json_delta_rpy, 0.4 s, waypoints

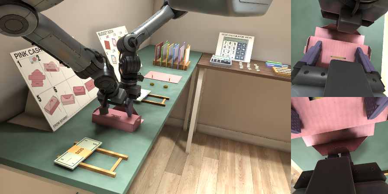R 363 -68 13, 0 0 -100, 95 32 0, 12. L 338 11 54, 18 -55 -81, -95 -32 0, 92. Base. Camera -310 694 489, 56 -74 -37, -77 -63 9

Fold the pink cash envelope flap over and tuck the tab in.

{"right": {"position": {"x": -1.8, "y": 3.0, "z": 3.5}, "rotation": {"roll": 8.2, "pitch": 3.0, "yaw": 0.2}}, "left": {"position": {"x": 0.0, "y": 0.9, "z": -9.6}, "rotation": {"roll": 0.5, "pitch": 0.2, "yaw": 0.1}}}
